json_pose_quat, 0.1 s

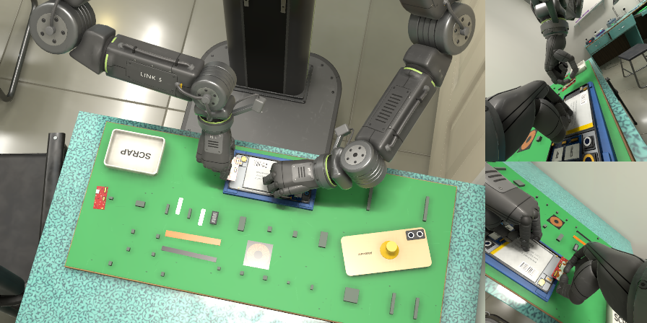R 405 29 54, -14 13 -98, 99 1 -14, 0, tips 15 30 90, 15 47 92, 5 38 53, -9 36 47, -18 35 43. L 415 119 36, 3 -40 -92, -29 87 -39, 0, tips 17 -37 67, 14 -43 105, 5 -36 63, -8 -34 55, -19 -33 50. Base. Camera 871 204 1462, -32 -10 -94, -22 98 -3
{"right": {"position": [0.405, 0.029, 0.054], "rotation": [0.094, -0.705, -0.703, 0.002], "gripper": 0.000, "thumb": [0.015, 0.030, 0.090], "index": [0.015, 0.047, 0.092], "middle": [0.005, 0.038, 0.053], "ring": [-0.009, 0.036, 0.047], "little": [-0.018, 0.035, 0.043]}, "left": {"position": [0.415, 0.119, 0.036], "rotation": [0.016, 0.148, -0.968, 0.202], "gripper": 0.000, "thumb": [0.017, -0.037, 0.067], "index": [0.014, -0.043, 0.105], "middle": [0.005, -0.036, 0.063], "ring": [-0.008, -0.034, 0.055], "little": [-0.019, -0.033, 0.050]}, "base": [0.000, 0.000, 0.000]}

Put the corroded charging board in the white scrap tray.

{"right": {"position": [0.407, -0.030, 0.060], "rotation": [0.085, -0.702, -0.707, -0.003], "thumb": [0.015, 0.035, 0.087], "index": [0.017, 0.040, 0.089], "ring": [-0.008, 0.036, 0.047], "little": [-0.018, 0.034, 0.043]}, "left": {"position": [0.415, 0.119, 0.032], "rotation": [0.017, 0.148, -0.968, 0.200], "thumb": [0.018, -0.037, 0.067], "index": [0.013, -0.046, 0.105], "little": [-0.019, -0.032, 0.051]}}
